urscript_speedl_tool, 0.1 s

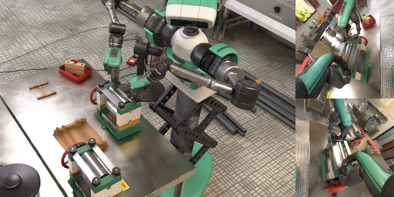R -75 986 1389, 0 100 0, -9 0 -100, 27, tips 14 26 124, 24 69 126, 6 67 125, -10 43 56, -22 42 51. L 27 987 1251, 0 100 0, 98 0 -21, 27, tips 15 -26 124, 24 -69 125, 6 -68 125, -10 -43 56, -22 -42 51. Base. Camera 1183, 5 62 78, 100 -7 0

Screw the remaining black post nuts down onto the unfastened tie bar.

speedl(in_tool([0.030, 0.009, 0.004, 0.00, 0.00, 0.00]), a=5) # right
rq_move(182) # right
set_thumb([0.000, 0.000, 0.000]) # right
set_index([0.010, -0.005, 0.000]) # right
set_middle([0.000, 0.000, 0.000]) # right
set_ring([0.000, 0.000, 0.000]) # right
set_little([0.000, 0.000, 0.000]) # right
speedl(in_tool([-0.032, -0.002, 0.005, 0.00, 0.00, 0.00]), a=5) # left
rq_move(180) # left
set_thumb([0.000, 0.000, 0.000]) # left
set_index([0.000, 0.010, 0.001]) # left
set_middle([0.000, 0.000, 0.000]) # left
set_ring([0.000, 0.000, 0.000]) # left
set_little([0.000, 0.000, 0.000]) # left
set_base([0.000, 0.000, 0.00])
